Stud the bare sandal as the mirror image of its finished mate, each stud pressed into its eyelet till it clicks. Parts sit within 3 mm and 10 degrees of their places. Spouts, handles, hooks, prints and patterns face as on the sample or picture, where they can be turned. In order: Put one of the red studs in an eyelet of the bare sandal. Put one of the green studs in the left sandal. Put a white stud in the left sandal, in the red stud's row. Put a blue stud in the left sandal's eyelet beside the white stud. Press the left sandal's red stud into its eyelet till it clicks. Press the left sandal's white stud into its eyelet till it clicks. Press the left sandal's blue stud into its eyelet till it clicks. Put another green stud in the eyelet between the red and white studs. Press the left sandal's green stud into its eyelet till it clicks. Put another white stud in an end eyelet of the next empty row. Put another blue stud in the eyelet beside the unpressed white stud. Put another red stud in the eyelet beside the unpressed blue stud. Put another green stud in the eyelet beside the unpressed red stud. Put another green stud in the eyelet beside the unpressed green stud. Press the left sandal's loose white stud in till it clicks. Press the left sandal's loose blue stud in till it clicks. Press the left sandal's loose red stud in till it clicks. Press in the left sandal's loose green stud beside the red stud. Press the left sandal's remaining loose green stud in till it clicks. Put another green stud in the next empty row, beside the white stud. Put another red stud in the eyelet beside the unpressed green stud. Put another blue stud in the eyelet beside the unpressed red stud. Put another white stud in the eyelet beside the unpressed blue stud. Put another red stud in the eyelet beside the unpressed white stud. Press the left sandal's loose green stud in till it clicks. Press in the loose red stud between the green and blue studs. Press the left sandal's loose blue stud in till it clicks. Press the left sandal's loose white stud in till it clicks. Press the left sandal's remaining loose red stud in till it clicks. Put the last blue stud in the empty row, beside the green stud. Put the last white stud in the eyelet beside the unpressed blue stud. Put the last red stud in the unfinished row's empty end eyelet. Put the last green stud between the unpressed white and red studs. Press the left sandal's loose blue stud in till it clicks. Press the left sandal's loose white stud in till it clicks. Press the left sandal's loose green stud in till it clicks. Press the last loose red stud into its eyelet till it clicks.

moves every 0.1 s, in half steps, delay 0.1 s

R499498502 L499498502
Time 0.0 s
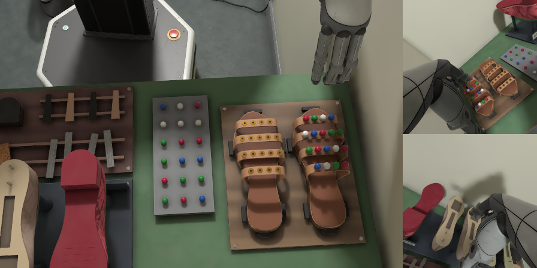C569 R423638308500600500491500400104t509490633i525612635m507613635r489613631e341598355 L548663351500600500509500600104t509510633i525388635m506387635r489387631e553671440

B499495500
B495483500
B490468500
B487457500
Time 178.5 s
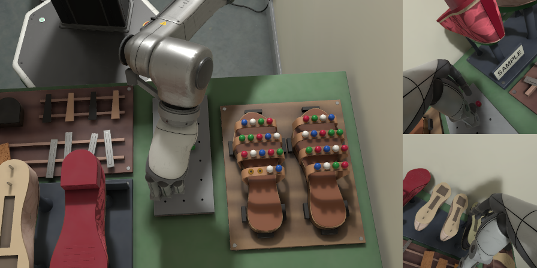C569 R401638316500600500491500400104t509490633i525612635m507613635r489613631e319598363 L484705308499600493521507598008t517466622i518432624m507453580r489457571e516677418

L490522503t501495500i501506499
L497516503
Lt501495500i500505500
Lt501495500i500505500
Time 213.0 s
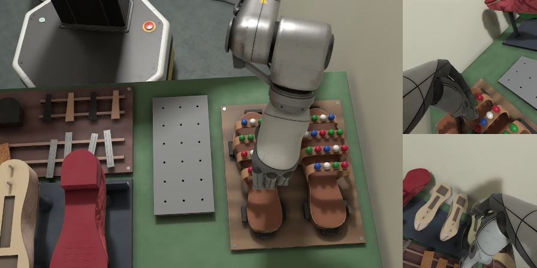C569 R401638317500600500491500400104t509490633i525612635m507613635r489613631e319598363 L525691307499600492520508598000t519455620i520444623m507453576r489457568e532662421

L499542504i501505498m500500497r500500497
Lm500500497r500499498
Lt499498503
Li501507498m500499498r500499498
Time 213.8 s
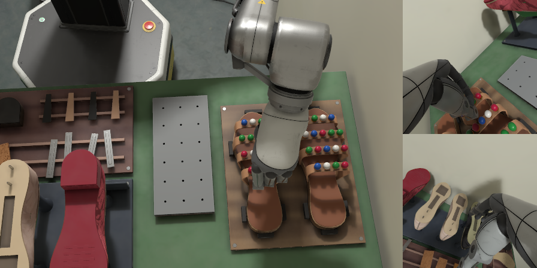C569 R400638317500600500491500400104t509490633i525612635m507613635r489613631e319598363 L525692307499600491520509598000t519454617i519442623m507452570r489455563e531663421

Lt499500504i501506498m500500499r500499500
Lm500500501r500500501
Lm500501503r500501502
L499530502t499500505i501505498m500500502r500501502
L498498501t498504506i500501500m500502504r500501505
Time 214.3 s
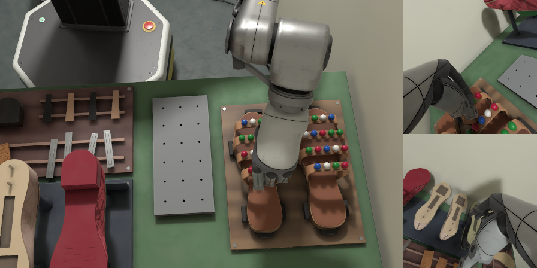C569 R400638317500600500491500400104t509490633i525612635m507613635r489613631e319599363 L525693307499600491520509598000t520454616i519441623m507452570r489454562e531663421

L494480500t498508506i500499501m499500509r500502508
L485480500t499504504
L481486506t500499502
L479494506m500500502
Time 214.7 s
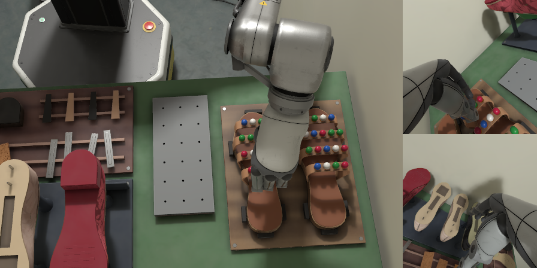C569 R401638316500600501491501400104t509490633i525612635m507613635r489613631e319598363 L524691306498600493520507598000t518459622i519440624m507453578r489457570e532661420

L482506503t500498500i500501499r500500501
L492514500t500498499i500505498r500499500
L498526501t500495498i501508497m500500497r500499497
L499544504t500494498i501509496r500500497
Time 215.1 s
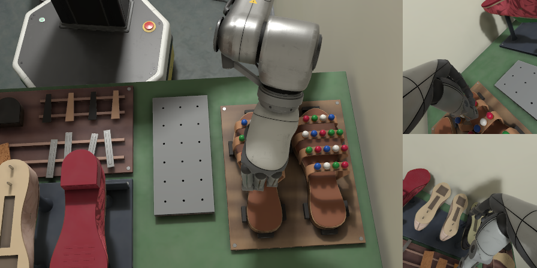C569 R401638317500600500491500400104t509490633i525612635m507613635r489613631e319598363 L521691307499600493520507598000t519455622i519441624m507453580r489457571e531663420

L500550506t500495499m500500496r500500497
L501548504t500496501m500500497r500500497
Lt500497502m500500497r500500497
L499544502t499500504i501507498m500500497r500500497
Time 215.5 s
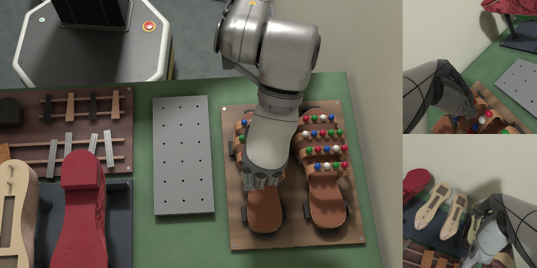C569 R400637317500600500491500400104t509490633i525612635m507613635r489613631e319598363 L522692307499600491520509598000t520452617i519440623m507453576r489456567e530663420

Lt499500504m500500497r500499497
L499528502t499501504i501506498m500500498r500500499
L498498501t498505505i500502499m500500502r500500502
L498472501t498510505i500496500m500502504r500501506
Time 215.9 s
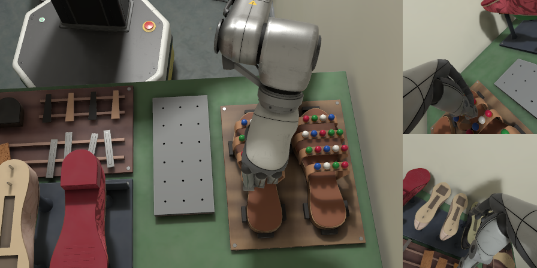C569 R401638317500600500491500400104t509490633i525612635m507613635r489613631e319599363 L521692307499600492520508598000t520452617i519440624m507453572r489455564e530663420

L499454504t497514504i499491500m500500508r500501506
L499434517t498514501i499488500r500500505
L501424533t498513500i498488500e517478508
L506426542t498512500i498488500r500500501
